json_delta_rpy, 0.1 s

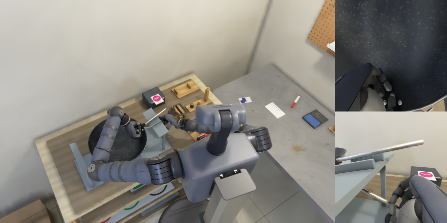R 518 86 95, 15 68 -72, 94 12 31, 0, tips 17 41 105, 19 55 107, 7 45 63, -11 43 56, -22 42 51. L 475 207 169, 19 -82 -55, 58 -36 73, 3, tips 17 -34 106, 18 -61 108, 7 -44 74, -10 -41 66, -21 -39 60. Base. Camera -417 386 1478, 58 -22 -78, -33 -94 2

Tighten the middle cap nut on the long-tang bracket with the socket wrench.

{"right": {"position": {"x": 0.3, "y": 0.5, "z": 0.2}, "rotation": {"roll": 0.8, "pitch": -2.9, "yaw": -1.4}}}
